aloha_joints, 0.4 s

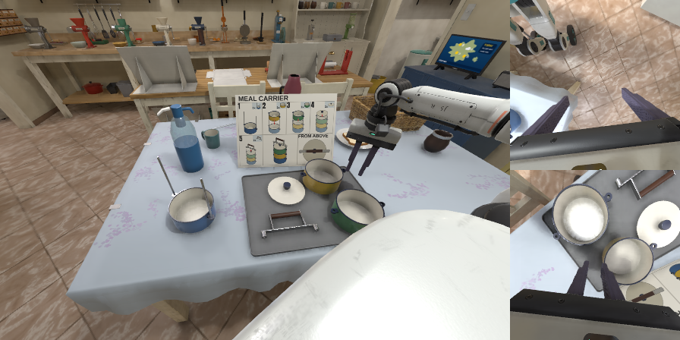R joints 81 100 -85 92 -88 86 -118, 307 -614 882, 0 0 -100, 95 32 0, 30. L joints 103 75 -84 106 98 -106 32, 400 401 1008, 0 0 -100, 0 100 0, 128. Torso joints 331. Base. Head -37 42. Camera 137 -50 1307, 59 -45 -67, -60 -80 0
[1.795, 1.311, -1.474, 1.843, 1.716, -1.856, 0.558, 1.00, 1.415, 1.754, -1.491, 1.600, -1.540, 1.495, -2.054, 0.24, 0.331, 0.000, 0.000, 0.000, -0.647, 0.733]

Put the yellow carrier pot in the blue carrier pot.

[1.795, 1.310, -1.474, 1.843, 1.716, -1.856, 0.558, 1.00, 1.407, 1.728, -1.492, 1.609, -1.544, 1.485, -2.020, 0.24, 0.331, 0.000, 0.000, 0.000, -0.646, 0.733]
